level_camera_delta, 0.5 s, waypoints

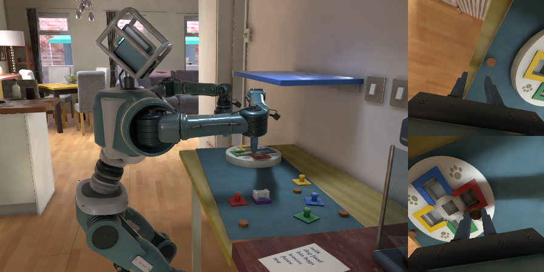R 204 376 1301, -1 100 0, 6 0 -100, 24. L 96 378 1559, 0 100 0, 32 0 -95, 38. Base. Camera 459, 0 24 97, 100 0 0

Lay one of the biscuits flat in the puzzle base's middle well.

R509508567501500499496 L500500500 B500500500
